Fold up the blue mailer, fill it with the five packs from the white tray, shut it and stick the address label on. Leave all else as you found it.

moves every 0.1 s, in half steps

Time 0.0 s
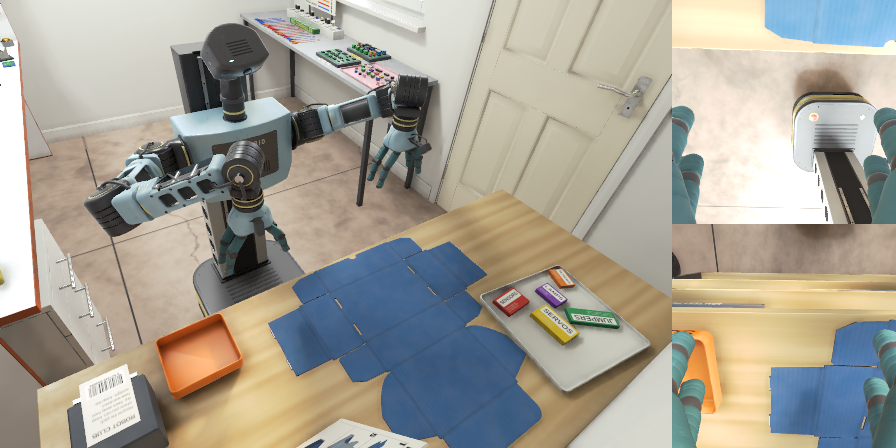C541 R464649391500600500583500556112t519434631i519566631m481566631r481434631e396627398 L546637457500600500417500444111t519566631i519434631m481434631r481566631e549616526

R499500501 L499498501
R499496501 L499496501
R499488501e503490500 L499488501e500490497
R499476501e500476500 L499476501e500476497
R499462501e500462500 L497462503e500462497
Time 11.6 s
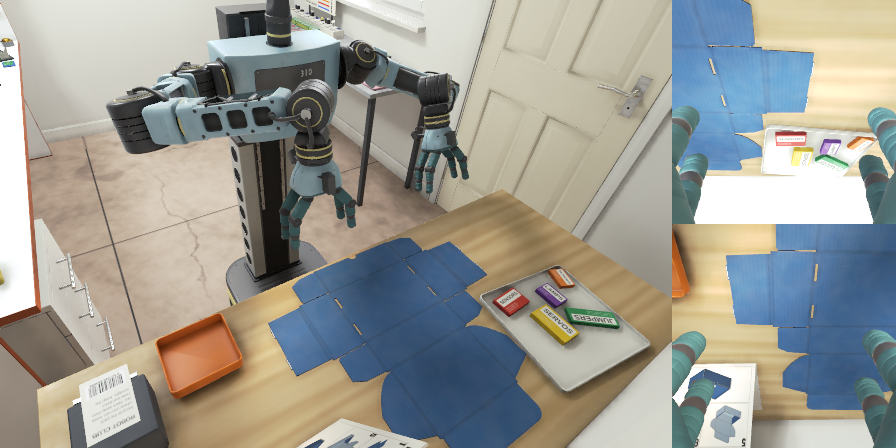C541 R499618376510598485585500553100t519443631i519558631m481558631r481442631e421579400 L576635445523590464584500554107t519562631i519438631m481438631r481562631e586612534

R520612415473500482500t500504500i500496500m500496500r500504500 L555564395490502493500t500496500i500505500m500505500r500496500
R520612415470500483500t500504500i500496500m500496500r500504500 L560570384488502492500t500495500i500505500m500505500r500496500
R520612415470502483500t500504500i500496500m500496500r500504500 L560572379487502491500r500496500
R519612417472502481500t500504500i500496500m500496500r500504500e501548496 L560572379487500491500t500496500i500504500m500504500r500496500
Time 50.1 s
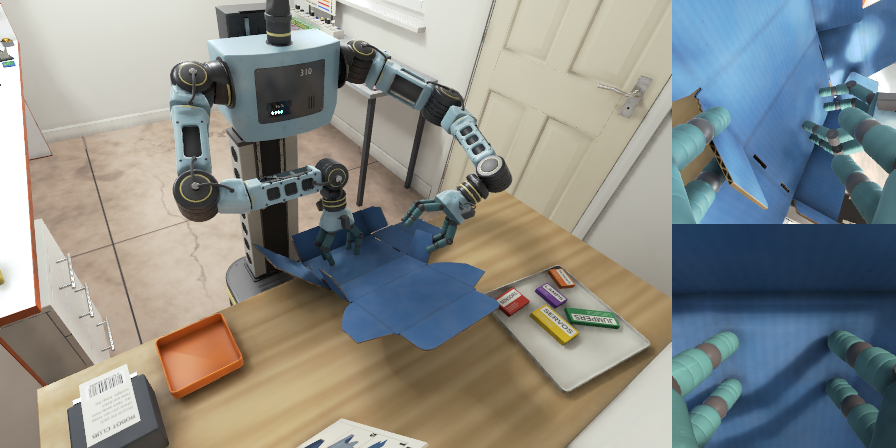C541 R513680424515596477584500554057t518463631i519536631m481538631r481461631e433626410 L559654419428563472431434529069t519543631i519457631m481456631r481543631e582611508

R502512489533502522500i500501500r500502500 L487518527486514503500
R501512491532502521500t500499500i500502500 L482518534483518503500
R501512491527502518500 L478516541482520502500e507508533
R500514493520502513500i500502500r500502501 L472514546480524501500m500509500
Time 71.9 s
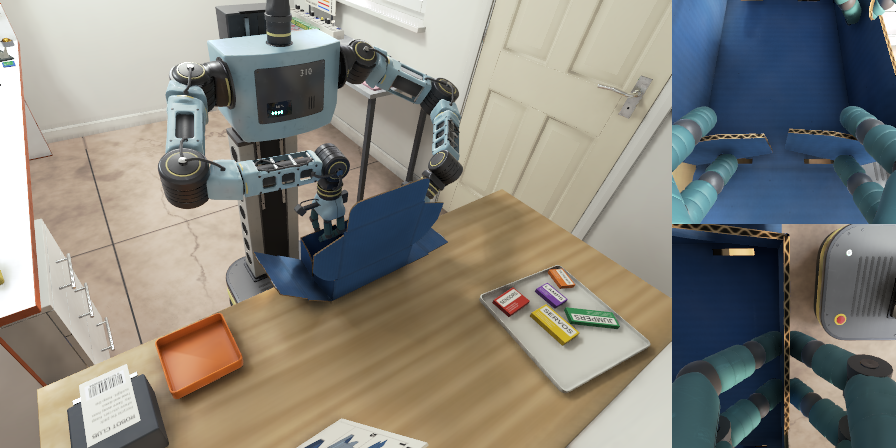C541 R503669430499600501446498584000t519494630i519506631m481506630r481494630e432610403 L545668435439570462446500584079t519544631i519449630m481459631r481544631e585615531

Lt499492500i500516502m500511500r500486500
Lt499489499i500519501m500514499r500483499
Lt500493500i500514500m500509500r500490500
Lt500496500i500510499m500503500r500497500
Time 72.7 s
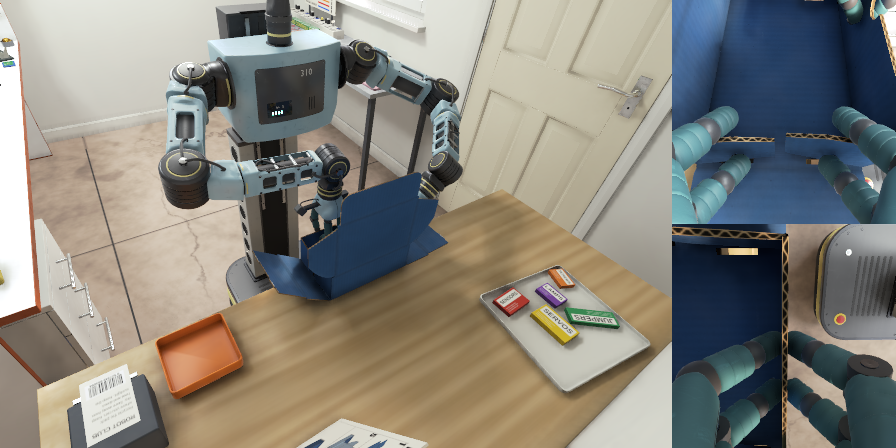C541 R503669430499600502446498584000t519494630i519507631m481506630r481493631e432610403 L545669435439569461446500584061t519539631i519462631m481468631r481533631e585615531

Rt500497500i500503500m500503500r500497500 Lt500502500i500498500m500492500r500507500
Rt500495500i500505500m500505500r500496500
Rt500487501i500513500m500513500r500487500 Lt499502500i500499500
Ri500514499m500513500 Li500499500m500494501r500505501
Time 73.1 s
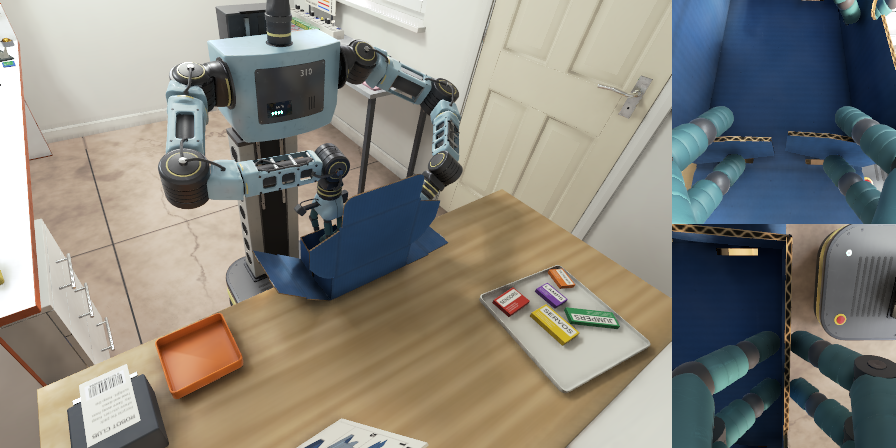C541 R503669430499600501446498584008t519488630i519512631m481512631r481489631e432610403 L545669435439570461446500584065t519541631i519459631m481464630r481536631e585615531

Rt500492501i500509500m500509500r500491500
R499498502i500503500
Lr500505500
hold
hold
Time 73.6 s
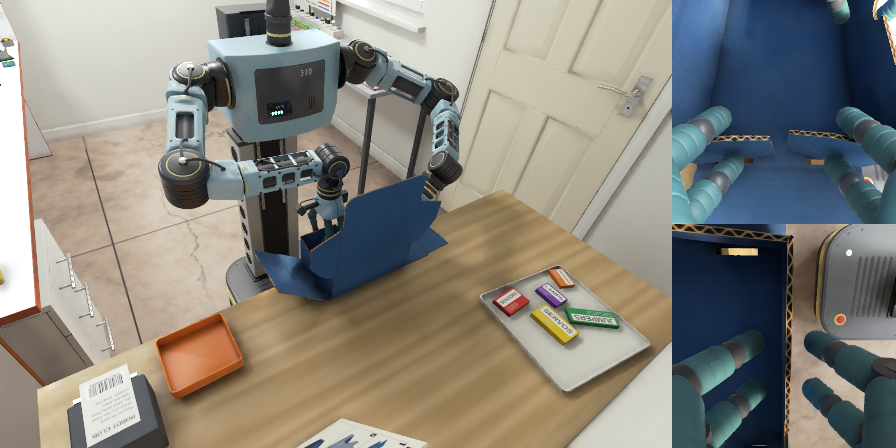C541 R503669430499600501446498584025t519480631i519521631m481521631r481480631e432610403 L545669435440570461446500584067t519542631i519458631m481463631r481537631e585615531

R498496499 Lm500495500
R498464499
R499428497500504500500t500495500i500505500m500505500r500495500
R496406495501514498500t500483500i500516500m500516500r500483500
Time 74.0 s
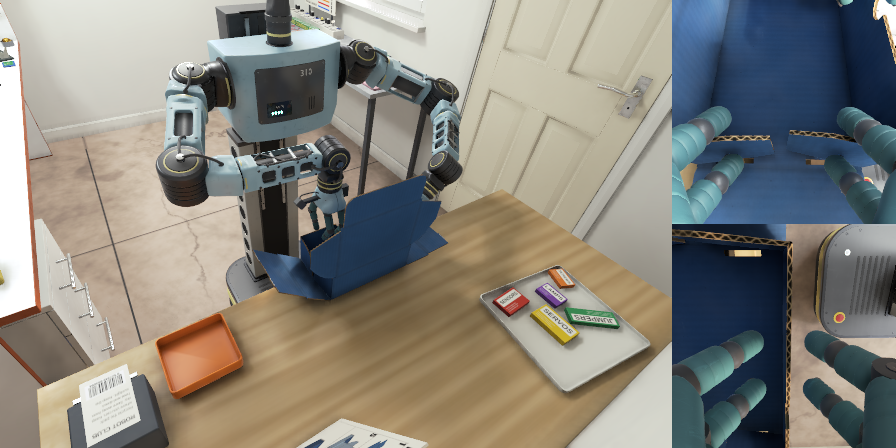C541 R503662430500600501447499585029t519478631i519522631m481523631r481478631e432608402 L545669435440570461446500584067t519542631i519458631m481463631r481537631e585615531

R493402488503530495500t500475500i500524500m500524500r500475500
R487410480508554491500i500521500r500479500
R483420472512576489500
R477432466515594488500m500506500
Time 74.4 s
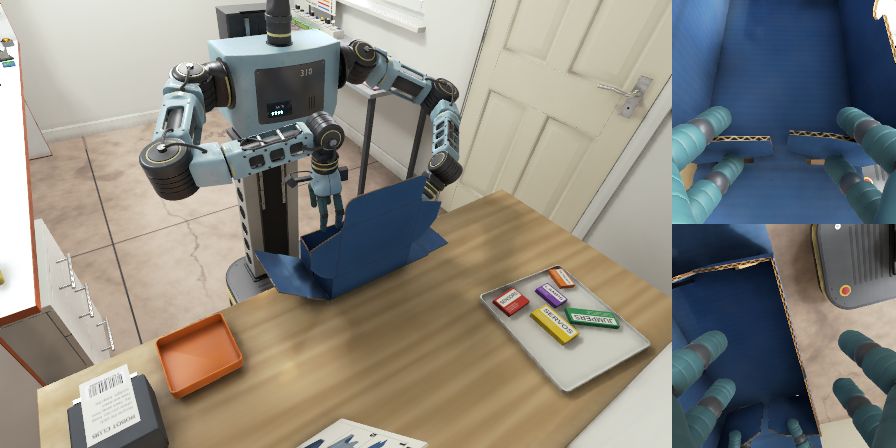C541 R501647427506600505477497597073t519455631i519544631m481544631r481456631e428603400 L545669435440570461446500584067t519542631i519458631m481463631r481537631e585615531

R475438462520606487500e434482495
R469442456526608486500
R464446450532604485500
R448454437540596483500
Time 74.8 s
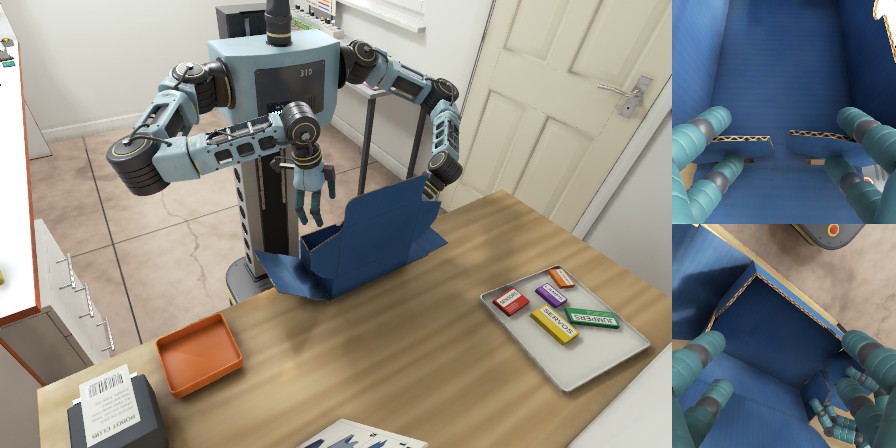C541 R497637419520597512536481591075t519454631i519545631m481545631r481455631e414601400 L545669435440570461446500584067t519542631i519458631m481463631r481537631e585615531

R432462424545586479500
R415474411551574474500
R402488405554562469500t500505500i500496500m500495500r500505500
R394508406554548466500t500512500i500489500m500488500r500512500
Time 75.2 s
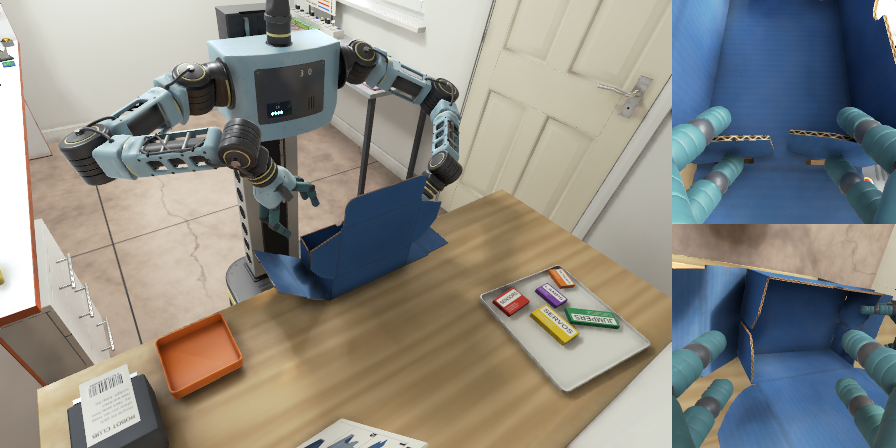C541 R483633405543586527563450559072t519457631i519544631m481544631r481456631e390601407 L544669435440570461446500584068t519542631i519458631m481463631r481537631e585615531

R391528414549536465500i500489500r500512500
R390554428542522465500t500512500i500489500m500488500r500512500
R389574439534512463500t500512500i500488500m500488500r500512500
R393588451527506463500t500512500i500488500m500488500r500512500
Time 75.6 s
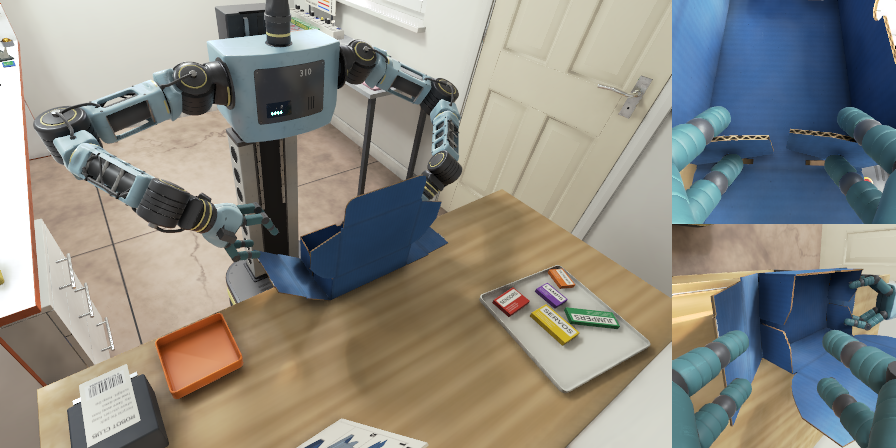C541 R465642393563566540556425535043t519472631i519531631m481530631r481470631e373599419 L544669435440570461446500584068t519542631i519458631m481463631r481537631e585615531

R402596460524504463500t500505500i500489500m500495500r500505500
R426600471519502467500t500504500i500494500m500494500r500505500
R452602483516500472500t500503499i500496499m500496499r500504499
R479604496513500477500t500508498i500491497m500489497r500511497e528548483
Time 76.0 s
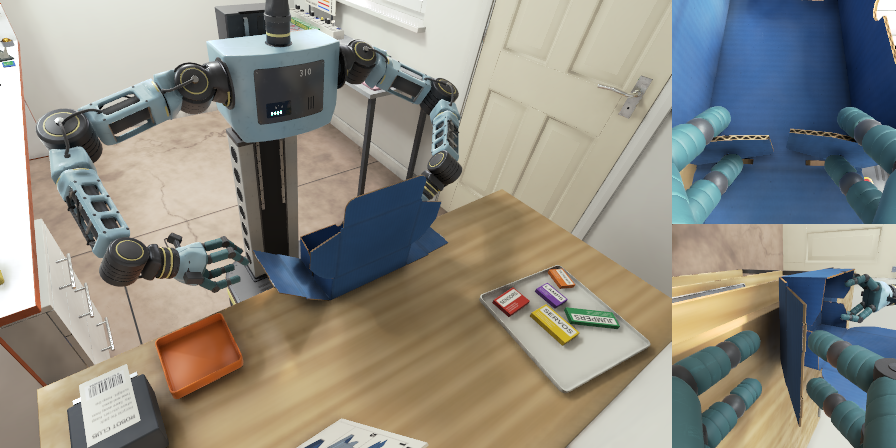C541 R453658388575548546540412525029t519478631i519523631m481523631r481477631e371602421 L544669435440570461446500584068t519542631i519458631m481463631r481537631e585615531

R498602506511500483500t500502499i500496499m500497499r500503499
R506574509507500490500t500499500i500500501m500500501r500500501
Rt500497501i500503501
R504514505i500503501
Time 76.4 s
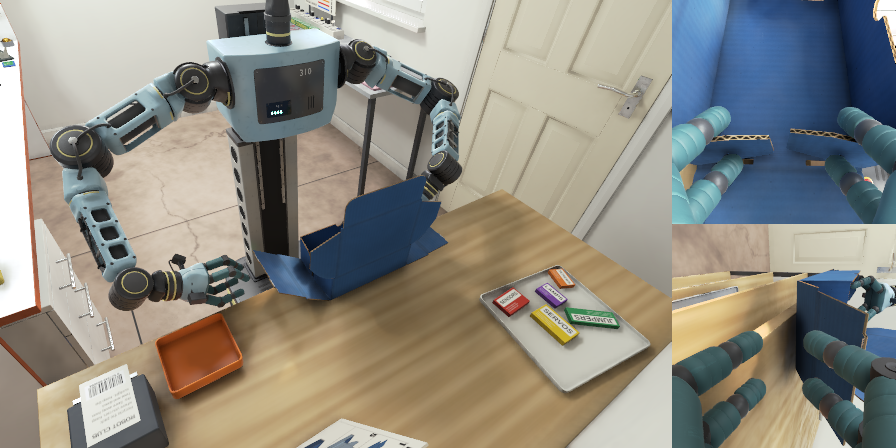C541 R454669389578541548535409521025t519479630i519520631m481521631r481479631e376609419 L544669435440570461446500584068t519542631i519458631m481463631r481538631e585615531

Rm500501500r500499500
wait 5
R502498501
hold
hold
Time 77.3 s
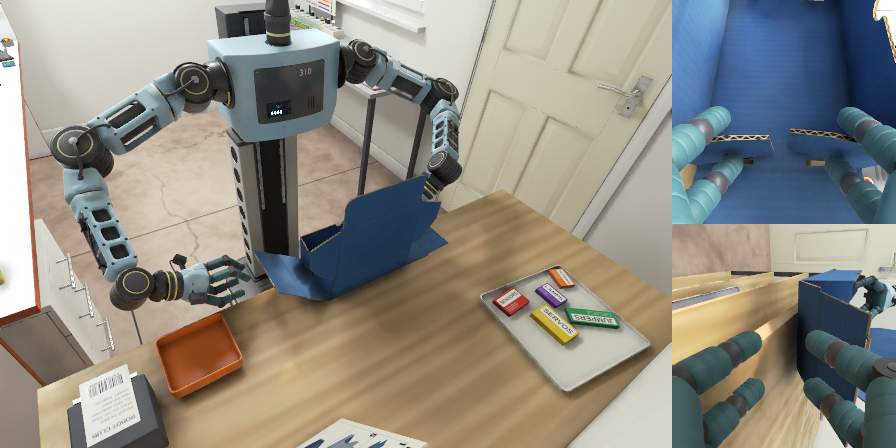C541 R454670389578541548535409521027t519478631i519522631m481522631r481478631e376609419 L544669435440570461446500584068t519542631i519458631m481463631r481538631e585615531

R529498500502500497500t500499500i500501500m500501500r500499500
R557496497503500492500t500498500i500502500m500502500r500498500
R578492498503500492500
R581488501504500493500t500494500i500506500m500506500r500494500
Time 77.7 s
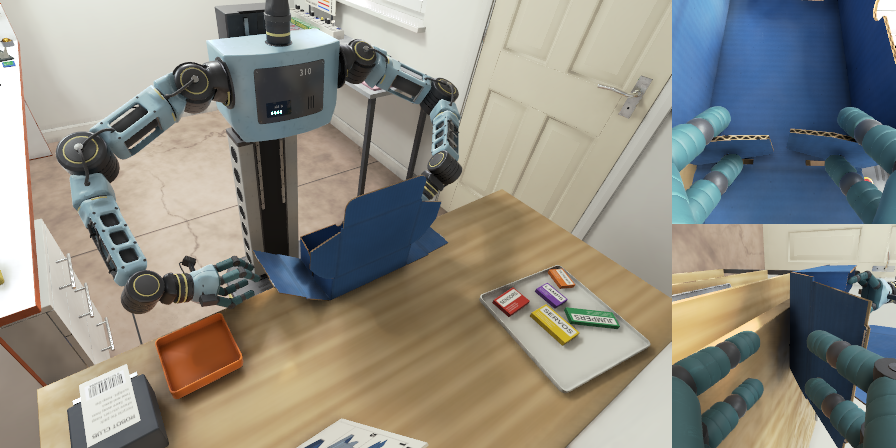C541 R461669388579538549532407520030t519477631i519523631m481523631r481477631e379612417 L544669435440570461446500584068t519542631i519457631m481463631r481538631e585615531

R575476513504500493500t500492500i500509500m500509500r500491500
R569466526t500495500i500506500m500506500r500494500
R567462537t500486500i500515500m500515500r500485500
R568464542499502502500t500495500i500506500m500506500r500495500
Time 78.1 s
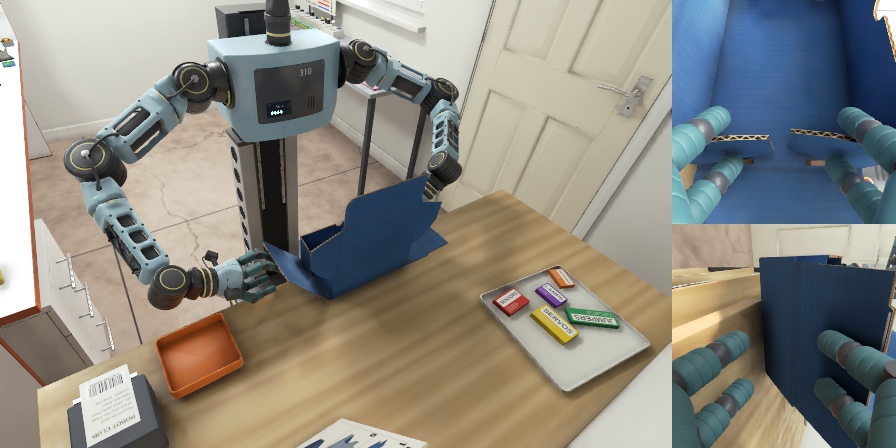C541 R472666391579535550530406518043t519470631i519530631m481530631r481470631e382614415 L544669435440570461446500584069t519542631i519457631m481463631r481538631e585615531

R569474545496502507500t500486500i500515500m500515500r500486500e507490490
R572482547493500510500r500490500
R572490547489500517500
R572494547485500523500i500506500
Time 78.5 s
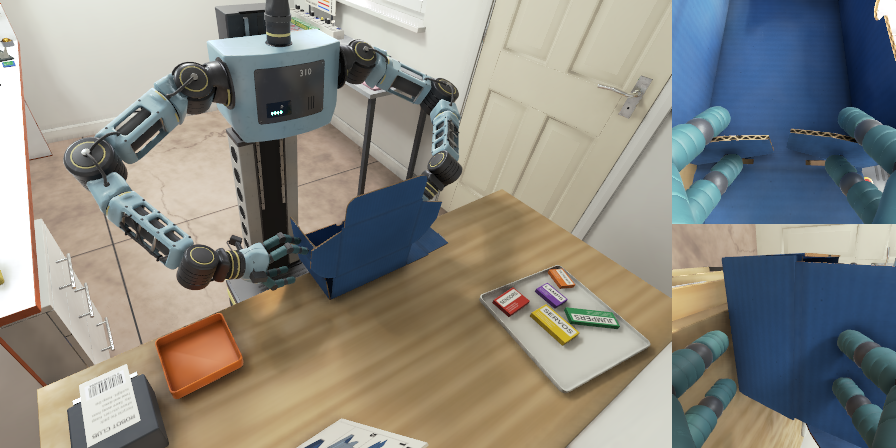C541 R484662398578539548534408521070t519457631i519543631m481543631r481457631e384613414 L544669435440570461446500584069t519542631i519457631m481462631r481538631e585615531

R567500544477500535500i500504499
R559506538469500547500i500503499
R543512529463500557500
R530516520457500565500i500499500e566462457
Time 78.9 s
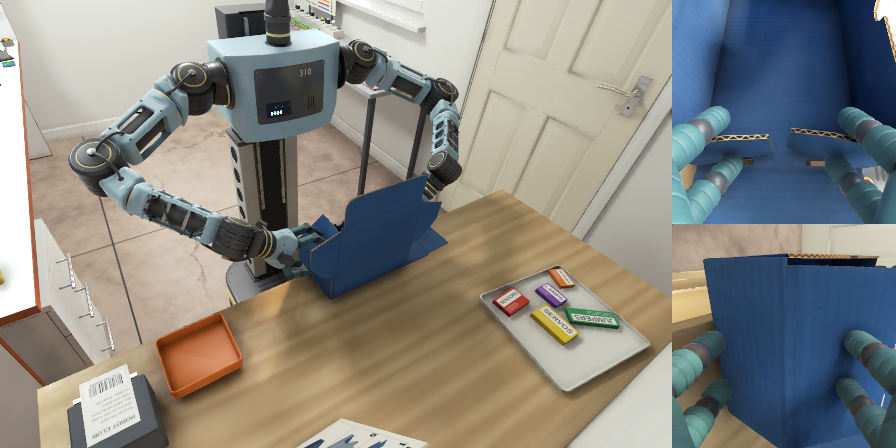C541 R495663405564565541555424534076t519455631i519547631m481545631r481455631e390610409 L544669435440570461446500584069t519542631i519457631m481462631r481538631e585615531

R518520509454500570500
R509526504453500572500
R504534498455502569500
R501540496457502565500
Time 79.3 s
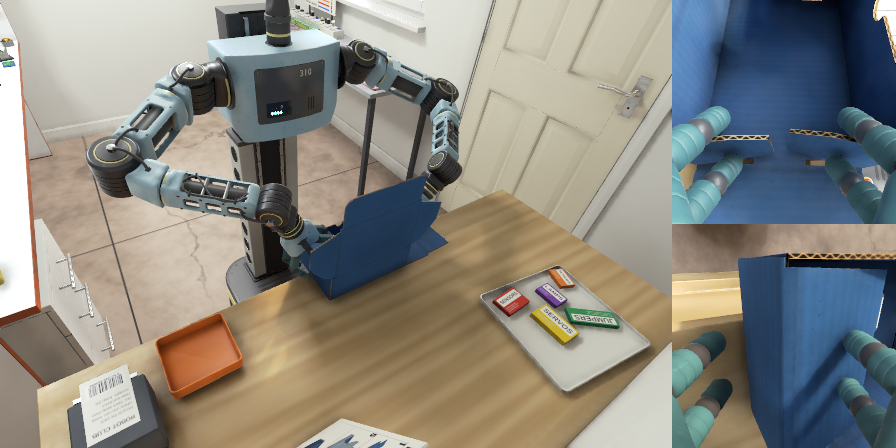C541 R497667407537590524576456548075t519455631i519546631m481546631r481454631e403605402 L544669435440570461446500584069t519542631i519457631m481462631r481538631e585615531

R494548494462502559500
R492552495467500550500i500498501m500499500
R493540496477500535500
Rm500498500
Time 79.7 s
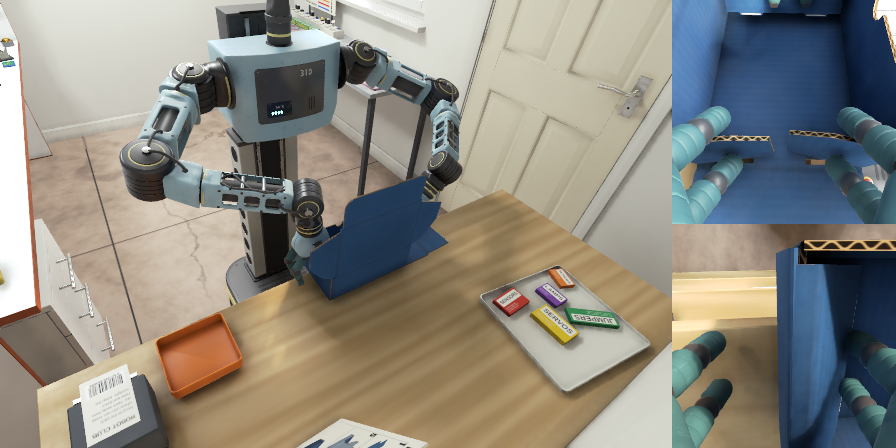C541 R496676405505600503585494553076t519455631i519547631m481547631r481455631e418605400 L544669435440570461446500584068t519542631i519458631m481462631r481538631e585615531

R496508499
Ri500497500m500498500
R497502501m500498501
hold
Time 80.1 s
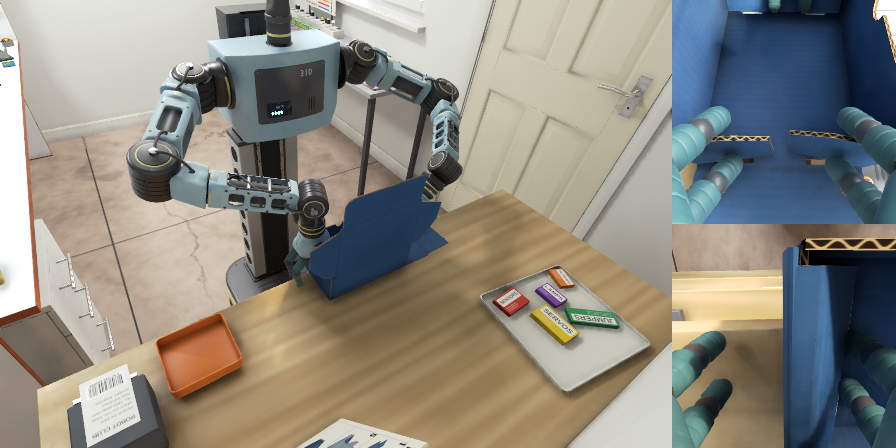C541 R495677405502600501585498553075t519455631i519546631m481546631r481454631e420605400 L544669435440570461446500584068t519542631i519458631m481462631r481538631e585615531

Rm500498501
Rt500505500i500499500m500499500r500504500
Ri500501500m500501500r500505500
Rt500505500
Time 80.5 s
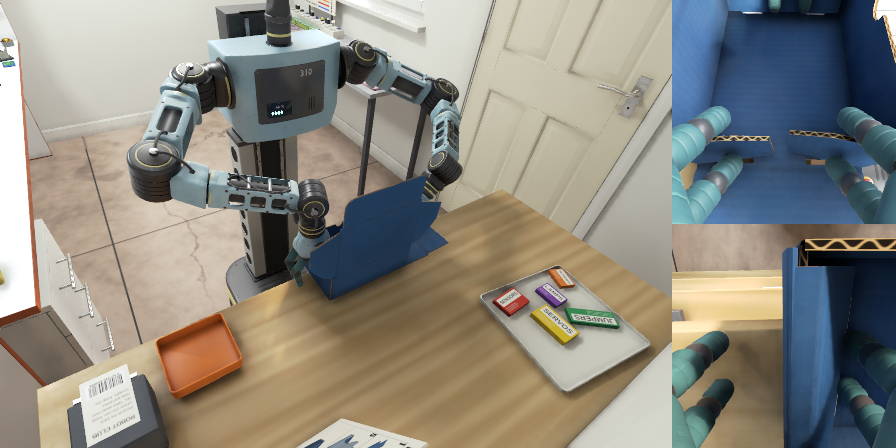C541 R495677405502600501585498553072t519458631i519546631m481546631r481457631e420605400 L544669435440570461446500584068t519542631i519458631m481462631r481538631e585615531

Rt500505500r500505500
Rt500505500r500505500
Rt500505500m500501500r500505500
Rt500505500r500505500
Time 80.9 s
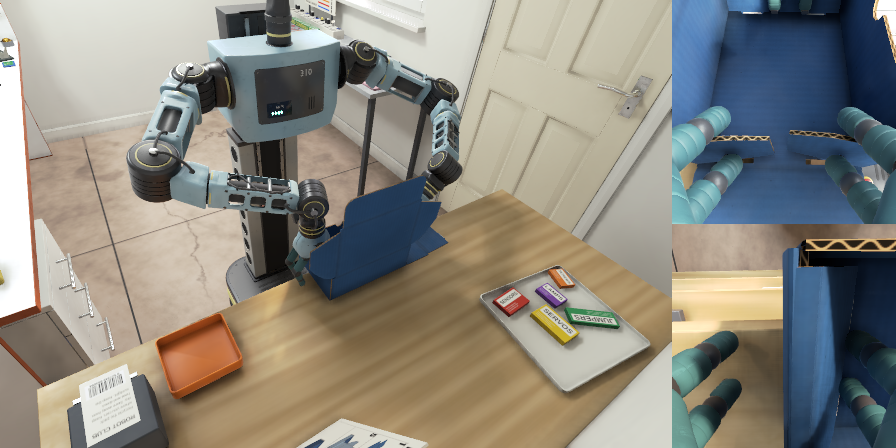C541 R495677405502600501585498553067t519464631i519547631m481547631r481462631e420605400 L544669435440570461446500584068t519542631i519458631m481462631r481538631e585615531

Rt500505500r500505500
Rt500505500r500505500
Rt500505500r500505500
Rt500505500r500505500
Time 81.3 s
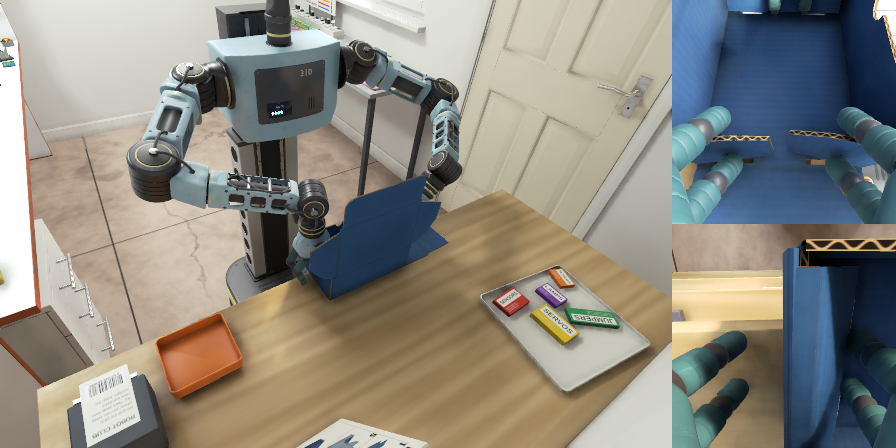C541 R495677405502600501585498553062t519469631i519548631m481548631r481467631e420605400 L544669435440570461446500584068t519542631i519458631m481462631r481538631e585615531

Rt500505500r500505500
Rt500505500r500505500
Rt500505500r500505500
Rt500505500r500505500
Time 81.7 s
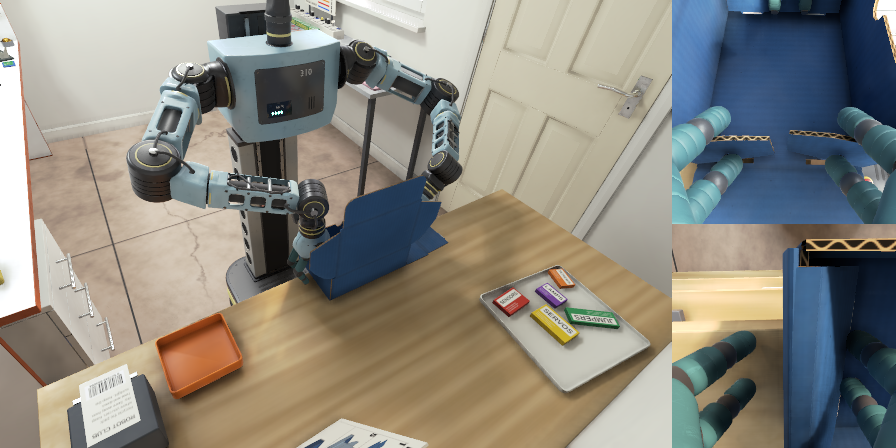C541 R495677405502600501585498553056t519475631i519548631m481548631r481472631e420605400 L544669435440570461446500584068t519542631i519458631m481462631r481538631e585615531

Rt500505500r500506500
Rt500505500r500506500
Rt500505500r500506500
Rt500505500r500506500
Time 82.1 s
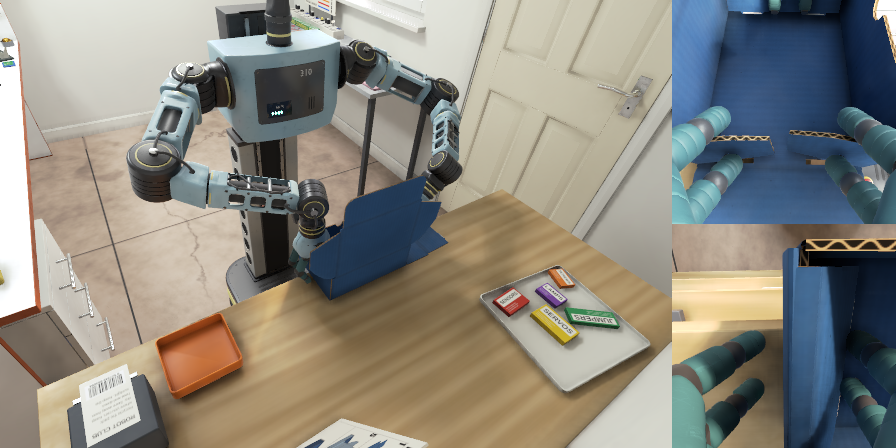C541 R495677405502600501585498553050t519481631i519548631m481548631r481479631e420605400 L544669435440570461446500584068t519542631i519458631m481462631r481538631e585615531

Rt500505500r500506500
Rt500505500r500506500
Rt500505500r500506500
Rt500505500r500506500
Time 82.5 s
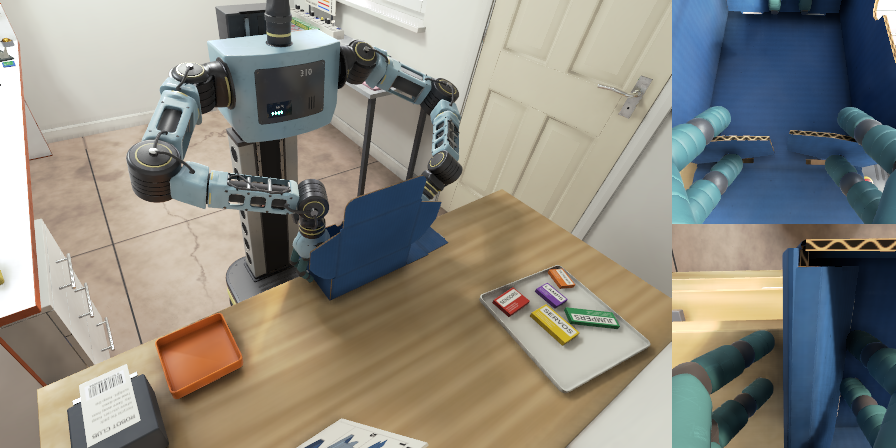C541 R495677405502600501585498553044t519487631i519548631m481548631r481485631e420605400 L544669435440570461446500584068t519542631i519458631m481462631r481538631e585615531

Rt500505500r500506500
Rt500505500r500506500
Rt500505500r500506500
Rt500504500r500506500
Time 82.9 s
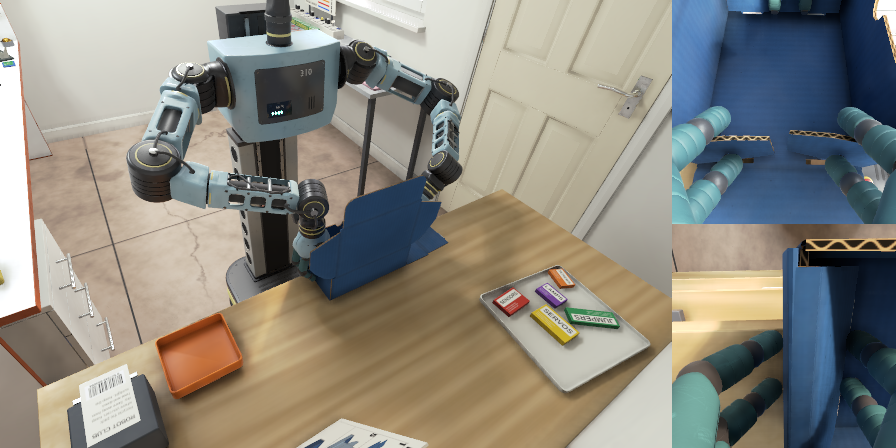C541 R495677405502600501585498553039t519493631i519548631m481548631r481492631e420605400 L544669435440570461446500584068t519542631i519458631m481462631r481538631e585615531

Rt500508496i500485500m500486500r500512494
Rt500516490i500467496m500467496r500525484
Rt500524483i500452488m500453489r500534472
Rt500520486i500462489m500463490r500530475
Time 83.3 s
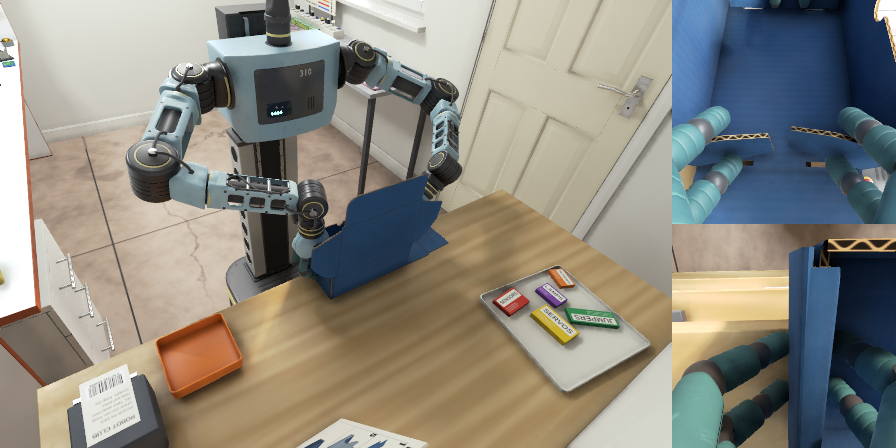C541 R495677405502600501585498553020t519499628i519534631m481534631r481499628e420605400 L544669435440570461446500584069t519543631i519457631m481462631r481538631e585615531

Ri500468491m500470492r500529477
Rt500515492i500475490m500476491r500526482 Li500501500
Rt500517492m500476490
Ri500474489m500475490
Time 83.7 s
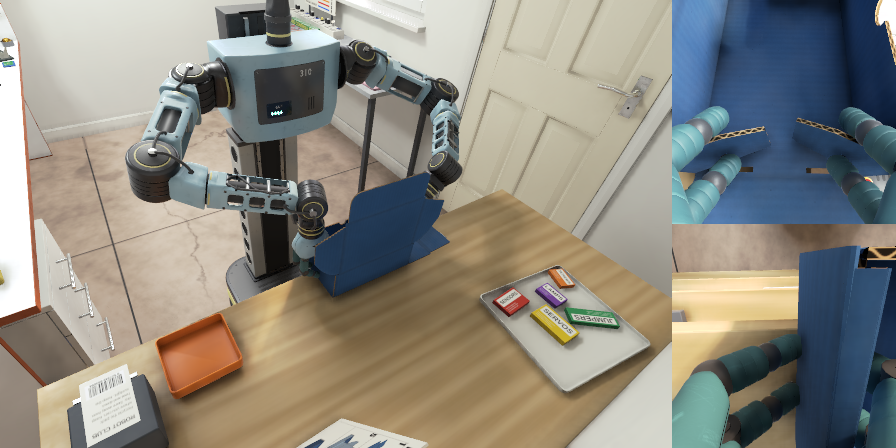C541 R495677405502600501585498553003t519506626i519525630m481525630r481506626e419605400 L544669435440570461446500584070t519543631i519456631m481461631r481539631e585615531

hold
hold
hold
R514490497479500489500t500508495i500483495m500484495r500514490
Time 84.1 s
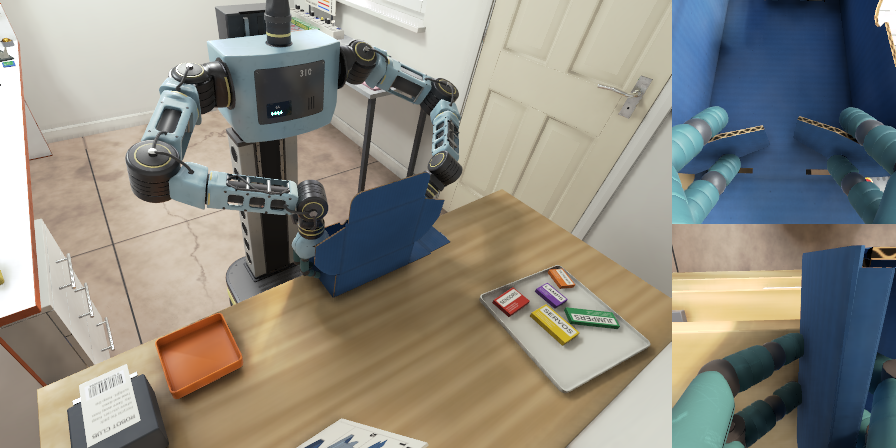C541 R495677405502600501585498553003t519507626i519526630m481526630r481507626e419605400 L544669435440570461446500584071t519543631i519456631m481461631r481539631e585615531

R524482492458500477500t500501500i500498500m500498500r500501500e492484497
R531476489443500467500t500498500i500502500m500502500r500498500
R532476492439500462500t500500499i500501500m500500499r500499500
R524480497439500462500t500499499i500503500m500501499r500498499
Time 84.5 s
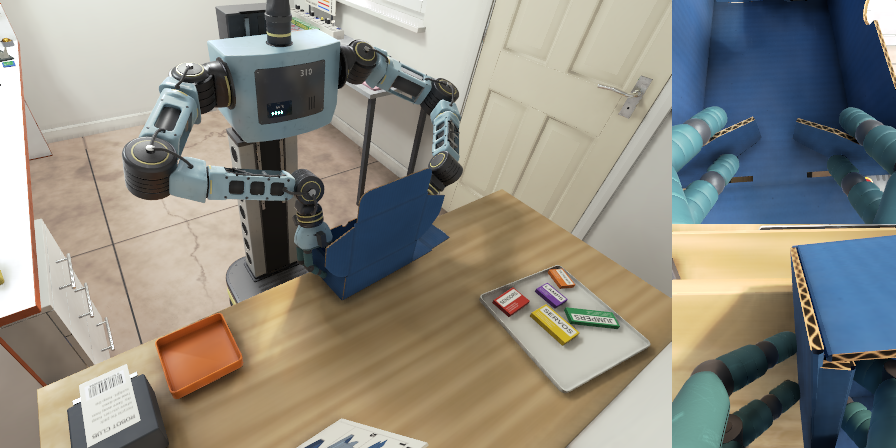C541 R499674402518594470585501553009t519502628i519527630m481529631r481504628e418603400 L545669435440570461446500584071t518543631i519455630m481460631r481539631e585615531

R516486501443500463500t500499498i500505500m500503499r500497499
R511492505445500464500t500484500m500506500r500481501 Lt500491500i500507500m500510500r500494500
R506498506450500467500t499485501i500498501m500501501r500481503
R503502507464500474500t499485501i500493500m500496500r500486502
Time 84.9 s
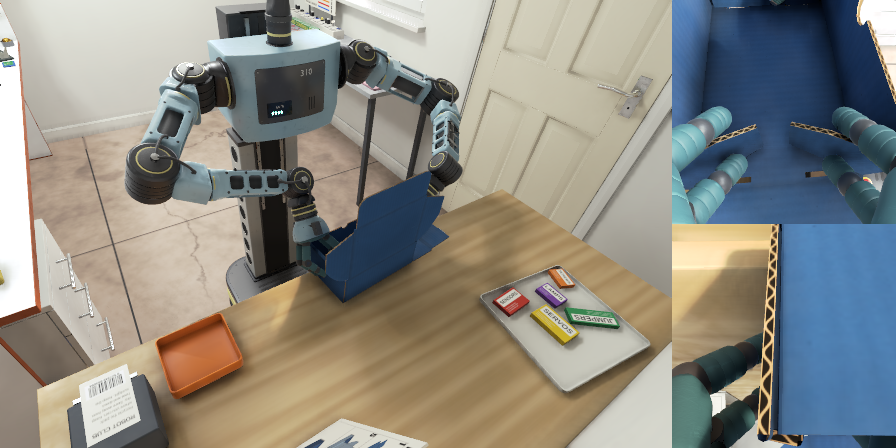C541 R501673401533578446585501553024t519490629i519531630m481532630r481492629e417607401 L545669435439570462446499584064t519539631i519458630m481466631r481536631e585615531

R499506504t499493503i500490501m500489501r500493503 Lt500504500i500500501m500492500r500506500
R498508503t500496502i500489501m500489501
R499508502t500497501i500489500m500489500r500502501
R499508502i500489500m500488500
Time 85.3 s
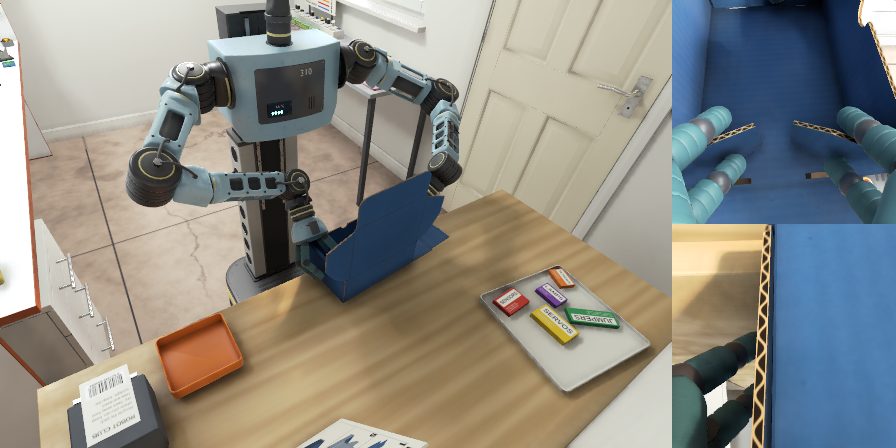C541 R502673402537571440585500553020t518482631i519518631m481520631r481486631e417609401 L544669435439570462446500584068t519542631i519458631m481465631r481537631e585615531

R499508502i500494500m500494500r500503500
Rt500501500i500498499m500498499r500502499
R497506501t500508497i500489495m500489495r500511495
R496508499t500517493i500476487m500476488r500524487
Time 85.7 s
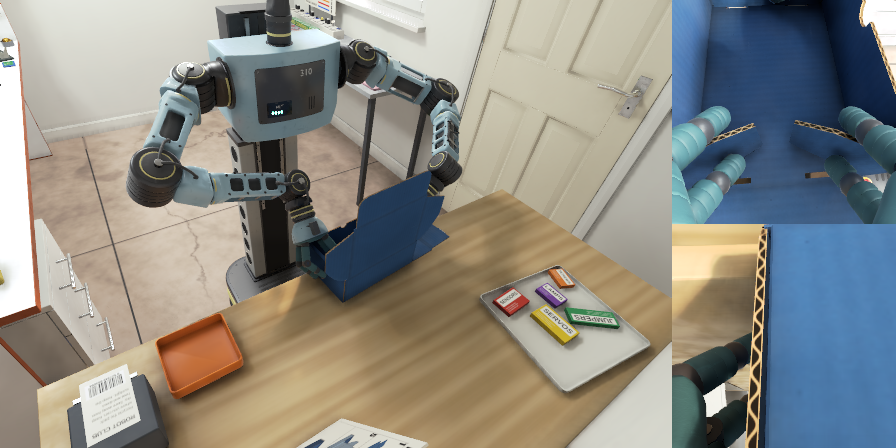C541 R502674402538571441585499553012t518485630i519513630m481516630r481492629e417610401 L544669435439570462446500584069t519543631i519457631m481464631r481537630e585615531

Rt500524488i500465477m500465478r500533477
R497508498497500501500t500519490i500467477m500466478r500530478
Rt500512494i500474485m500474485r500524485
Rt500503498i500491496m500491496r500508496
Rt500498500i500502500m500502500r500498500
Rt500496500i500504500m500504500r500496500
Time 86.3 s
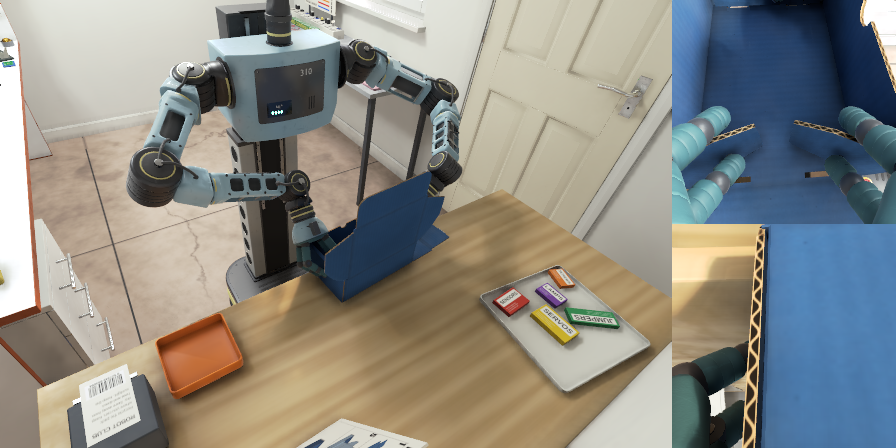C541 R502674402538571441585499553005t518491627i519512629m481514629r481493628e417610401 L544669435439570462446500584069t519543631i519457631m481464631r481537630e585615531

R497508498t500495501i500505500m500505500r500495500
R497508498t500490503i500509501m500507501r500486502
Ri500510501m500507501
Rt500493502i500510501m500504501
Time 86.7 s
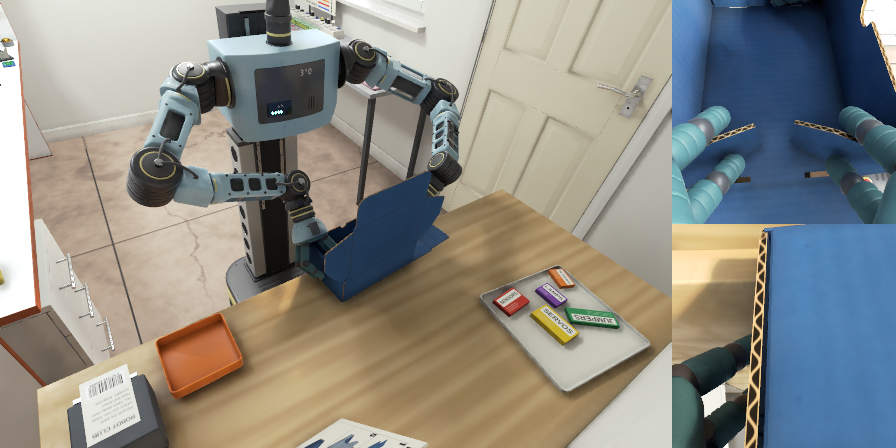C541 R502674402537572441585500553022t518482629i519520630m481521630r481483630e417610401 L544669435439570462446500584069t519543631i519457631m481464631r481537630e585615531

Rt500496502i500508501
Rr500497501
Rt500492501i500510501m500507501r500492501
Rt500489500i500513499m500510500r500489500
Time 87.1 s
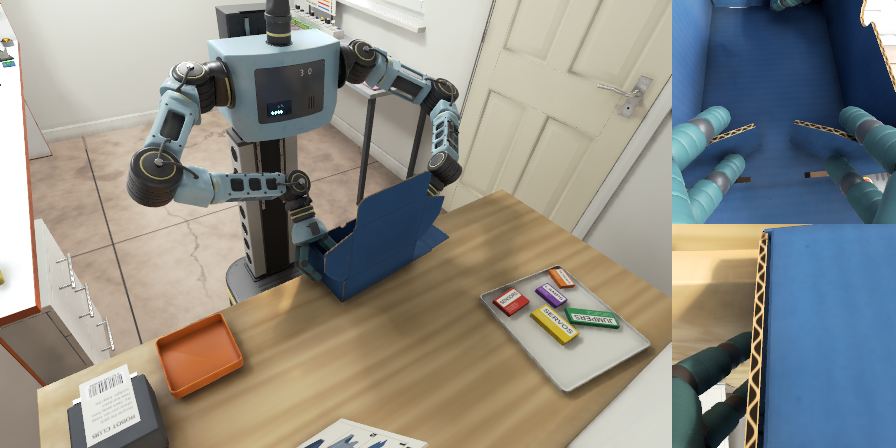C541 R502675402537572441585500553035t518477631i519528631m481524631r481477631e417610401 L544669435439570462446500584069t519543631i519457631m481464631r481538630e585615531

Ri500513499r500490500
Ri500510499m500506500
Ri500505500
Ri500501500
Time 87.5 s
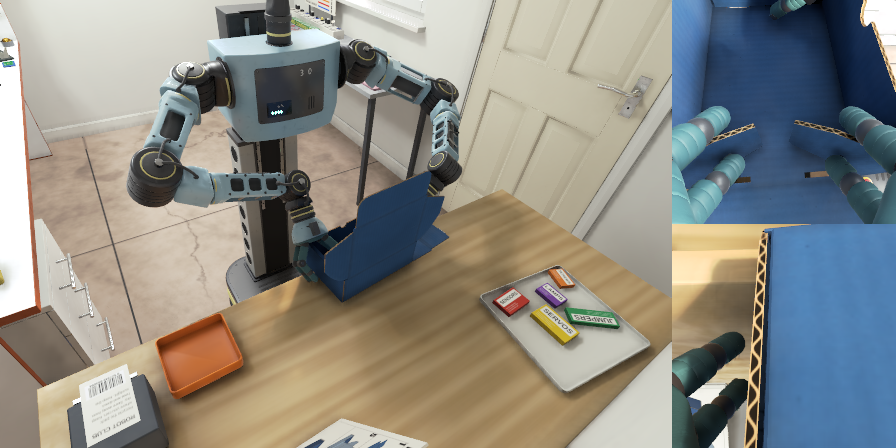C541 R502675402537572441585500553058t518467631i519541631m481533631r481468631e417610401 L544669435439570462446500584069t519543631i519457631m481464631r481538630e585615531

Ri500499500
Ri500497500
Ri500495500
Ri500495500
Ri500495500
Ri500495501
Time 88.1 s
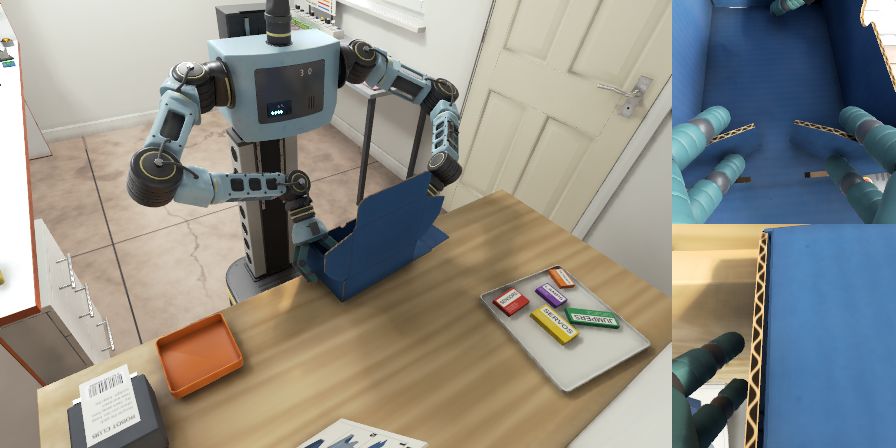C541 R502675402537572441585500553053t518467631i519536631m481533631r481467631e417610401 L544669435439570462446500584069t519543631i519457631m481464631r481538630e585615531

hold
Ri500497501
Ri500498500
R503494492497496498500
